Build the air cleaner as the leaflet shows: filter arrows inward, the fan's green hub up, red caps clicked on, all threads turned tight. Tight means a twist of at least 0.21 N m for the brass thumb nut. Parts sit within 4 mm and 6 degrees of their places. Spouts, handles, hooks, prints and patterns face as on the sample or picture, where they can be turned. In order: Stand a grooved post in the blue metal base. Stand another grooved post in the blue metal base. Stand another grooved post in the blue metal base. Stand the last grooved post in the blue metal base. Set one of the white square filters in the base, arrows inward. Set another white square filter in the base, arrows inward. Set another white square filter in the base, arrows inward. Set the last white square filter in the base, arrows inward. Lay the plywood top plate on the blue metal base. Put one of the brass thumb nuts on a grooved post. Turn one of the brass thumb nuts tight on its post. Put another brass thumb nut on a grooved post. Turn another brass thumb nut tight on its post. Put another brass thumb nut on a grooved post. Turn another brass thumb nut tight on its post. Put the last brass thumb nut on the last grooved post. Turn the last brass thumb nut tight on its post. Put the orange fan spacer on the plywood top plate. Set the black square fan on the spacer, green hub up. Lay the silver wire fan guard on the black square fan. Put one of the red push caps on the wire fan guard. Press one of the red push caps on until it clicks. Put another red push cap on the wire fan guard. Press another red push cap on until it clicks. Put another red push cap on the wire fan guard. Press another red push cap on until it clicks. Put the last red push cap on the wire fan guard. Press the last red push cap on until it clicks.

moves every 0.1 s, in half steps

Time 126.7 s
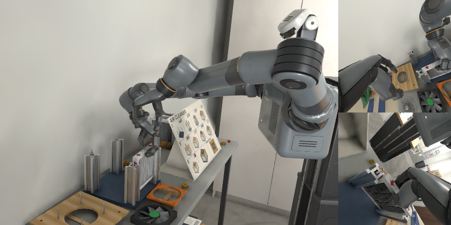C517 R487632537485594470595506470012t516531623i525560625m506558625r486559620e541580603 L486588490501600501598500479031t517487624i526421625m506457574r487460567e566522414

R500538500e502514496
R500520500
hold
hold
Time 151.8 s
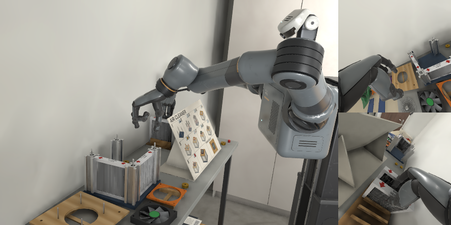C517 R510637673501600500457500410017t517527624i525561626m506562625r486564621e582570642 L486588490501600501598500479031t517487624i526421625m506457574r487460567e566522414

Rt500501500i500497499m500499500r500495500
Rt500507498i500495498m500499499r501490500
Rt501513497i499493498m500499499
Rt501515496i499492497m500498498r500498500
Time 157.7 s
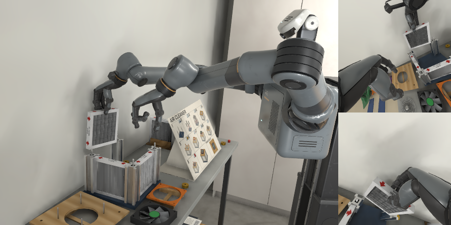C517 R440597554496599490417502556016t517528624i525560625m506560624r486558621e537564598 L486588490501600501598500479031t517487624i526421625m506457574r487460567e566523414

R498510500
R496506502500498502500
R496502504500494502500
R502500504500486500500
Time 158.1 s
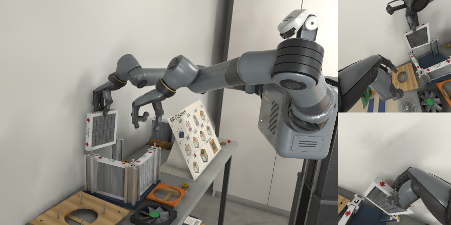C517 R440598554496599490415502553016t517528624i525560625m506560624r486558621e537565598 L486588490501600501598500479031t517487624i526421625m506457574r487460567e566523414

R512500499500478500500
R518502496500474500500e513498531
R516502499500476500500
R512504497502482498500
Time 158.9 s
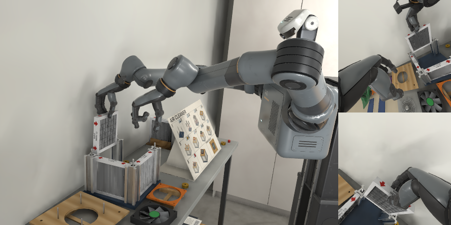C517 R444600553499600491405502533016t517528624i525560625m506560624r486558621e540565605 L486588490501600501598500479031t517487624i526421625m506457574r487460567e566523414

R496504500502508498500
R498504498
R502502496502498500500
R502502498
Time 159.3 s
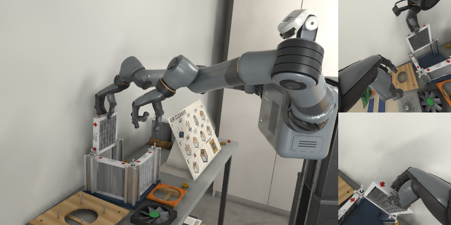C517 R443601553499600492406502535016t517528624i525560625m506560624r486559621e539565603 L486588490501600501598500479031t517487624i526421625m506457574r487460567e566523414

R502500500500498500500
hold
hold
R497508494504500498500
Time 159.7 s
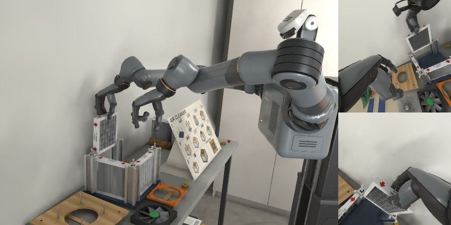C517 R443601553499600492406502534016t517528624i525560625m506560624r486559621e539565603 L486588490501600501598500479031t517487624i526421625m506457574r487460567e566523414

R495516488508500497500
R495528486508500497500
R497540490
R500558496502500500500
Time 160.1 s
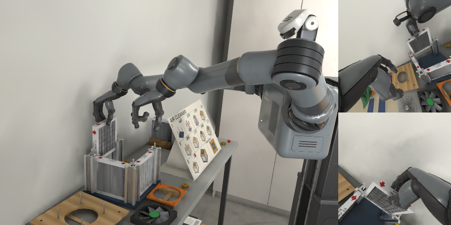C517 R442608550501600497406502534016t517528624i525560625m506560624r486558621e538567600 L486588490501600501598500479031t517487624i526421625m506457574r487460567e566523414

R502568500
R500574500e502528498
R500574500e502524498
R500572500
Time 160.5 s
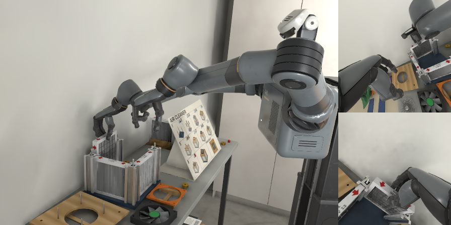C517 R442624550501600497406502534016t517528624i525560625m506560624r486558621e538573599 L486588490501600501598500479031t517487624i526421625m506457574r487460567e566522414

R502570500
R502554500
R500538500
R500520500
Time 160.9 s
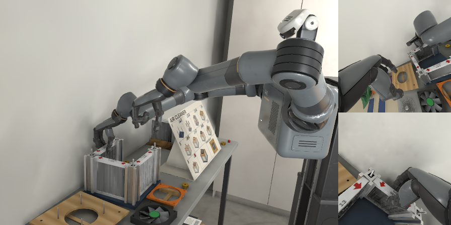C517 R442635550501600497406502534016t517528624i525560625m506560624r486558621e539579598 L486588490501600501598500479031t517487624i526421625m506457574r487460567e566523414

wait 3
Rt500509497i500495498m500499500r500498499
Rt500503499i500498499m500499500r500499500
Rt500499500i500501500m500501500r500501500
Rt500499500i500501500m500502500r500501500
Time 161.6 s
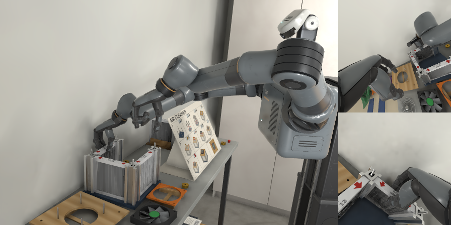C517 R443636550501600497406502534018t517527624i525561625m506561625r486559621e539579598 L486588490501600501598500479031t517487624i526421625m506457574r487460567e566523414

Rt500498500i500502500m500503500r500502500
Rt500498500i500503500m500503500r500503500
Rt500495500i501507500m500507500r499508500
Rt500494500i501510500m500509500r499509500
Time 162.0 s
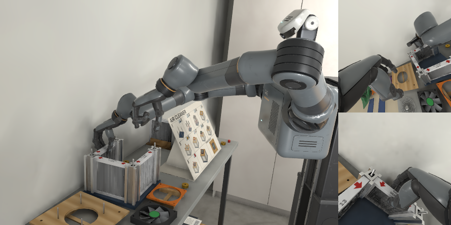C517 R443636550501600497406502534026t517523624i525566625m506566625r486564621e539579598 L486588490501600501598500479031t517487624i526421625m506457574r487460567e566523414

Rt500497500r499510500
Ri500504500
hold
Rr500501500
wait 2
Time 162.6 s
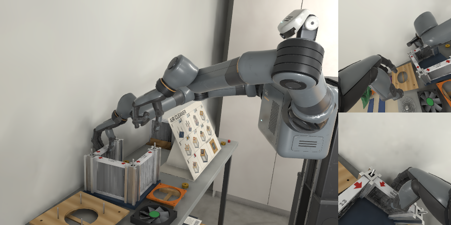C517 R443636550501600497406502534034t517521624i526572625m506572625r485572621e539579598 L486588490501600501598500479031t517487624i526421625m506457574r487460567e566523414

R500478500
R503458506500502500500
R517452529498514500500
R533460557498526500500e521480552
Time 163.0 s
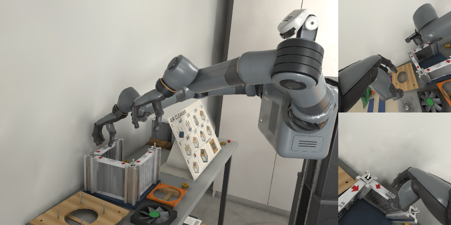C517 R444629553501600496408502538034t517521624i526572625m506572625r485572621e540577601 L486588490501600501598500479031t517487624i526421625m506457574r487460567e566523414

R541466577496532502500e528480564
R546472586496536502500
R548474588496538502500
R548474586496538502500
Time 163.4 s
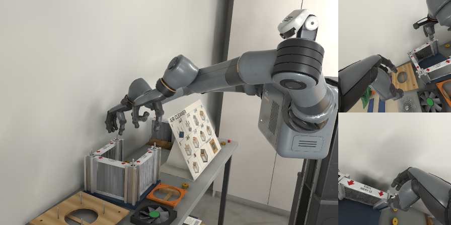C517 R452622568498600494418502558034t517521624i526572625m506572625r485572621e547574615 L486588490501600501598500479031t517487624i526421625m506457574r487460567e566523414

R548478586496538502500
R548484586496538502500
R546490586498538502500e542486544
R546494586498538504500e544484542
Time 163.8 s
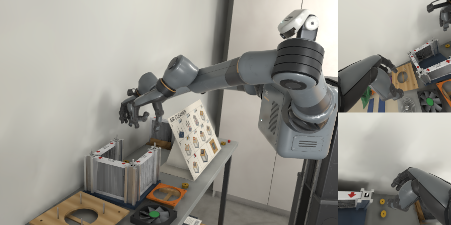C517 R463618589492599492441502580034t517521624i526572625m506572625r485572621e557572626 L486588490501600501598500479031t517487624i526421625m506457574r487460567e566523414

R548498586498538504500e546486540
R548502586498538504500
R548500584498538504500
R548500582498536504500
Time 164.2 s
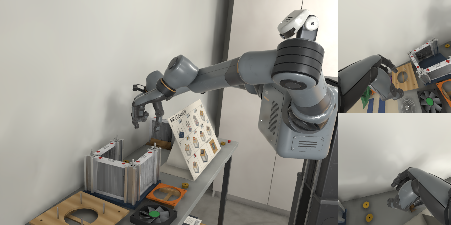C517 R473618608486599494466501594034t517521624i526572625m506572625r485572621e567569634 L486588490501600501598500479031t517487624i526421625m506457574r487460567e566523414

R546500584498538504500
R546502584500538504500
R546506584500536504500
R546510584500536504500e542476518
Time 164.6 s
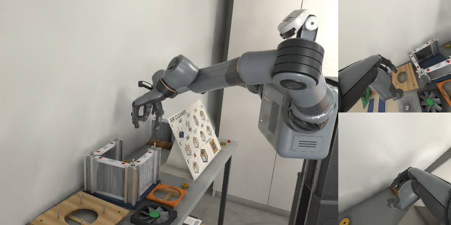C517 R483618626481598498493501600034t517521624i526572625m506572625r485572621e577566640 L486588490501600501598500479031t517487624i526421625m506457574r487460567e566523414

R546514584502538504500
R548516582502538504500
R548518582502538504500
R546518582502538504500
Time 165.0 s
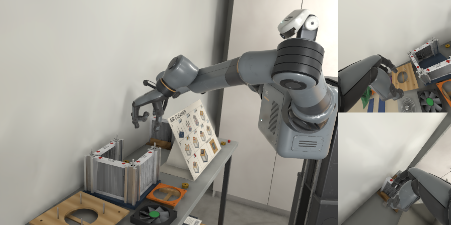C517 R494622645478597505522500598034t517521624i526572625m506572625r485572621e585562643 L486588490501600501598500479031t517487624i526421625m506457574r487460567e566523414

R543518578502534504500
R539518569500530504500
R524524544500520504500
R510530519502510502500
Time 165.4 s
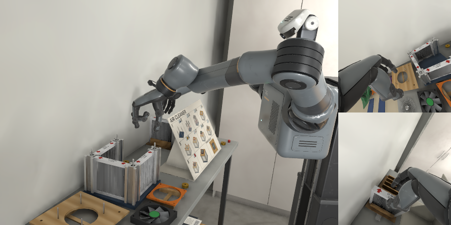C517 R501626659477597510543501591034t517521624i526572625m506572625r485572621e590561644 L486588490501600501598500479031t517487624i526421625m506457574r487460567e566523414

R503522506
hold
hold
hold
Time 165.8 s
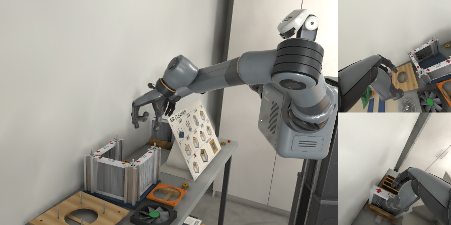C517 R502629660477597511544500590034t517521624i526572625m506572625r485572621e589562644 L486588490501600501598500479031t517487624i526421625m506457574r487460567e566523414

R502510500
R502524500
R500532500
R498530500
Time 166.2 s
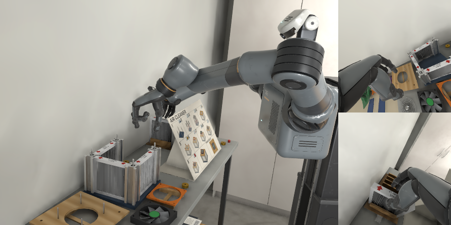C517 R502634660477597511544500590034t517521624i526572625m506572625r485572621e589564644 L486588490501600501598500479031t517487624i526421625m506457574r487460567e566523414

R500526500
R502520500
R502510500
hold
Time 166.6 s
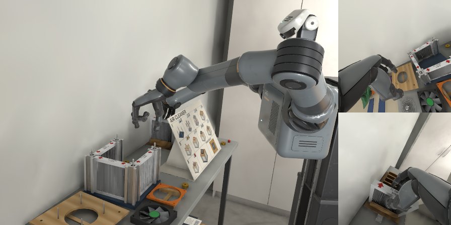C517 R502638660477597511544500590034t517521624i526572625m506572625r485572621e588566644 L486588490501600501598500479031t517487624i526421625m506457574r487460567e566523414

hold
Rt500505500i499494500m500495500r500495500
hold
Rt500505500i499494500m500495500r500495500
Rt500504500i499493500m500495500r500495500
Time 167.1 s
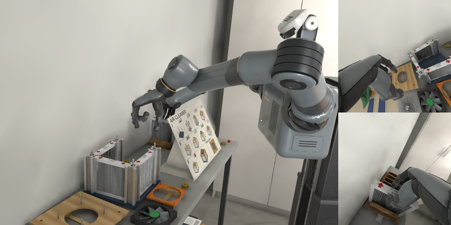C517 R502638660477597511544500590024t517526624i525566625m506567625r486568621e588566644 L486588490501600501598500479031t517487624i526421625m506457574r487460567e566523414

Rt500504500i499493500m500495500r500495500
Rt500504500i499493500m500495500r500495500
Rt500499500i500498499m500495500r500495500
Rt500499500m500495500r500495500
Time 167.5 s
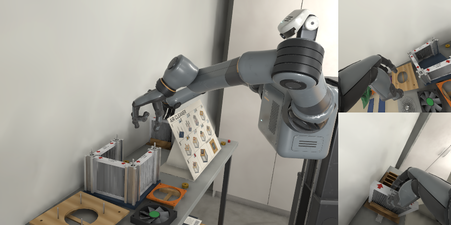C517 R502638660477597511544500590018t517527624i525561625m506561625r486561621e588566644 L486588490501600501598500479031t517487624i526421625m506457574r487460567e566523414

Rm500497500r500495500
Rt500508498i500495499m500500499r501493500
Rt501513497i499492499m500500499r500499500
Rt501516496i499491498m500499499r500498499
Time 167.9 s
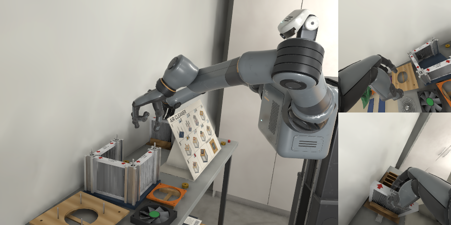C517 R502638660477597511544500590017t517527624i525559625m506560624r486559622e588566644 L486588490501600501598500479031t517487624i526421625m506457574r487460567e566523414

Rm500498499r500497499
Rr500497499
Rt501514497
R500500500498500500500r500497499
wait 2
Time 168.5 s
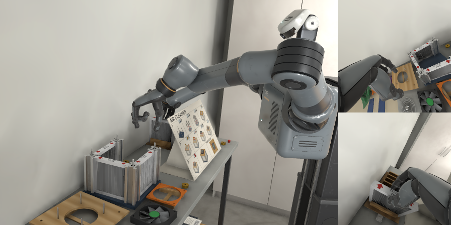C517 R502637660477597511544501590016t517527624i525559625m506560624r486559622e588566644 L486588490501600501598500479031t517487624i526421625m506457574r487460567e566523414

R500480500
R500458500
R498440500500494500500e510464501
R500434498500486500500
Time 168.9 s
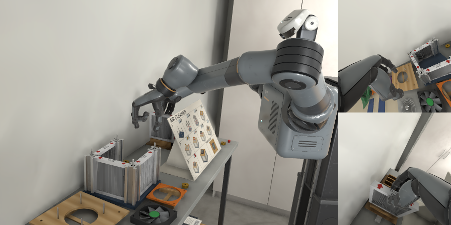C517 R501628660477597510541501591016t517527624i525559625m506560624r486559622e589562644 L486588490501600501598500479031t517487624i526421625m506457574r487460567e566523414

R502446500500478500500
R502466500500468500500
R500476498500464500500
R497478492500462500500
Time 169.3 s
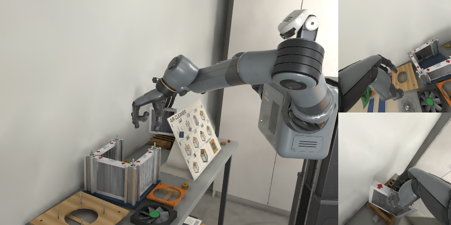C517 R501621659475597504518500598016t517527624i525559625m506560624r486559622e596553644 L486588490501600501598500479031t517487624i526421625m506457574r487460567e566523414

R494480482500462500500
R494482474500464500500
R491484465500464500500
R488488457500462500500
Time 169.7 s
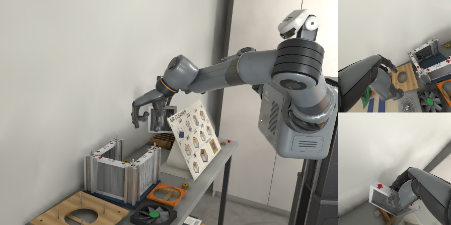C517 R500617653475597497490500599016t517527624i525559625m506560624r486559622e601547643 L486588490501600501598500479031t517487624i526421625m506457574r487460567e566523414

R485490451498462500500
R485490451498464500500
R485490449500464500500
R485490449500462500500
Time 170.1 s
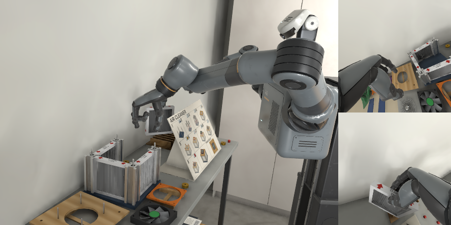C517 R496615641477597490462501593016t517527624i525559625m506560624r486559622e603544643 L486588490501600501598500479031t517487624i526421625m506457574r487460567e566523414

R485490449498462500500
R487490449498464500500
R485490449500464502500
R485490449500462502500
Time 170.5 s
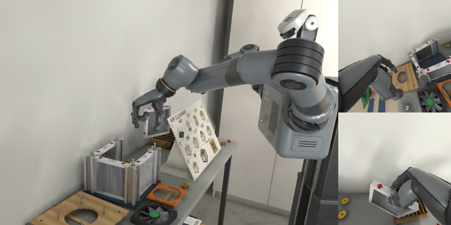C517 R493613630480597484438501578016t517527624i525559625m506560624r486559622e604543642 L486588490501600501598500479031t517487624i526421625m506457574r487460567e566523414

R485490449500462500500
R483490449500464500500
R483490447498464500500
R485490449498462500500
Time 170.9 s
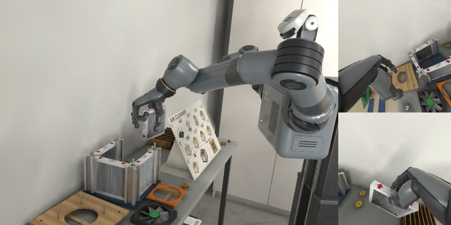C517 R490611618486597478418501558016t517527624i525559625m506560624r486559622e603544643 L486588490501600501598500479031t517487624i526421625m506457574r487460567e566523414

R485490449500462500500
R485488449500464500500
R485486449500464500500
R485484449500464500500
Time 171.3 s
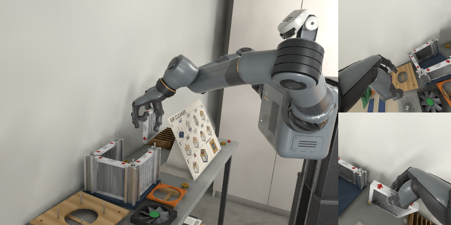C517 R488609609492597476407501536016t517527624i525559625m506560624r486559622e599547643 L486588490500600501598500479031t517487624i526421625m506457574r487460567e566523414

R483482447498462500500
R483484447498462500500t502513497m500499500r500496498
R483482449500464500500
R485482449500464500500e468512497
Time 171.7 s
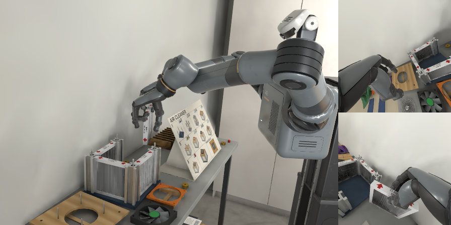C517 R484605596500597474400501505016t517527624i525559625m506560624r486558621e593552643 L486588490500600501598500479031t517487624i526421625m506457574r487460567e566523414

R485482449500462502500
R485482447500462502500i499491497r500498499
R485482447500464500500
R483482447500464500500
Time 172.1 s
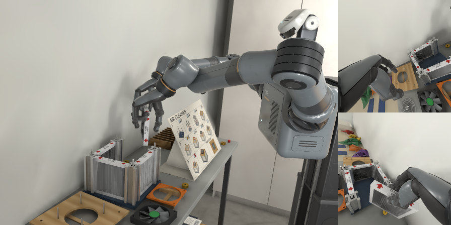C517 R481601584507597475403501477016t517527624i525559625m506560624r486558621e584555642 L486588490500600501598500479031t517487624i526421625m506457574r487460567e566523414

R483482447500464500500
R483482447500462500500
R485482449500462500500
R485482449500464500500
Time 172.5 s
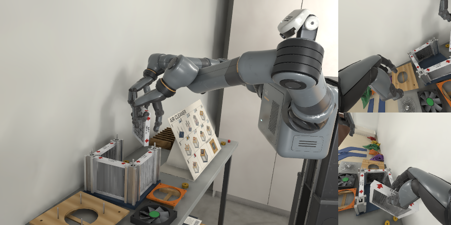C517 R477597573514597478413501450016t517527624i525559625m506560624r486558621e573561638 L486588490500600500598500479031t517487624i526421625m506457574r487460567e566522414

R485484451500464500500
R488486455500464500500
R489488463500464500500
R491490473500462500500
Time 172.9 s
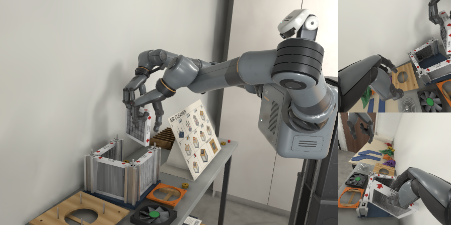C517 R475594564519596482430501428016t517527624i525559625m506560624r486558621e561564631 L486588490500600501598500479031t517487624i526421625m506457574r487460567e566522414

R495494484498462500500
R497496492500464500500
R500498496500466502500
R500500498500470502500
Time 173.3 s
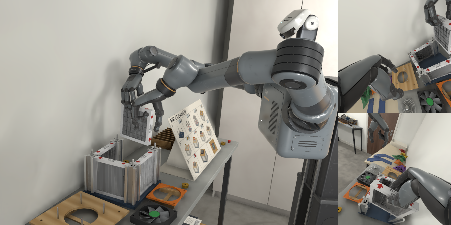C517 R474594563523597488452500412016t517527624i525559625m506560624r486558621e554566624 L486588490500600501598500479031t517487624i526421625m506457574r487460567e566522414

R500508498500478500500
R500512500500488498500t500513497r500499499
R500510500
R500504500500498500500
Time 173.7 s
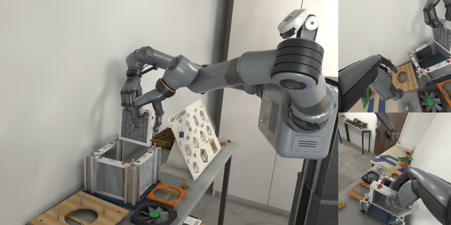C517 R474596563525596489459500409016t517527624i525559625m506560624r486559621e551567621 L486588490501600501598500479031t517487624i526421625m506457574r487460567e566522414

hold
R502498500
R502498500502502500500
R502498502502506502500e505490508
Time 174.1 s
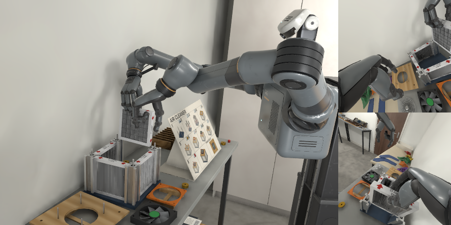C517 R474596563524596490459501409016t516527624i525559625m506560624r486560621e551567621 L486588490501600501598500479031t517487624i526421625m506457574r487460567e566523414

R504498502502510502500
R506496501502516502500
R508498501504520504500
R508498503504520504500
